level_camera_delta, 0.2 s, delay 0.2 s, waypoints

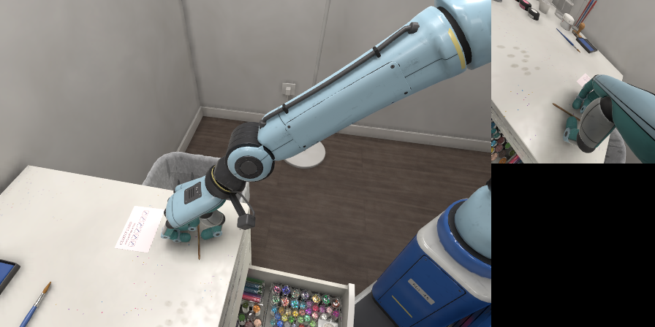R -120 571 293, 0 100 0, -99 0 -12, 9, tips 20 36 127, 21 74 128, 7 52 88, -12 48 79, -25 46 71. Camera 1336, -2 75 66, 100 3 0

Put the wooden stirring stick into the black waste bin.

R503500500500500500501t500499501i500502501m500500501r500500500l500500500
